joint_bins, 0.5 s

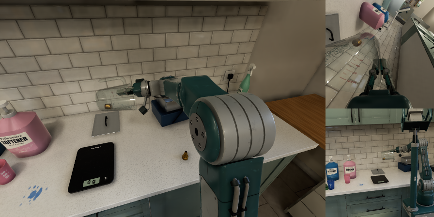R joints 3 16 97 86 71 -55, 565 165 1209, 32 93 -18, -50 33 80, 2. Base. Camera 27 132 1499, 78 -21 -59, -26 -96 0

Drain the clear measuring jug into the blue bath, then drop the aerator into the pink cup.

83 120 147 140 107 117 0 128 128 128
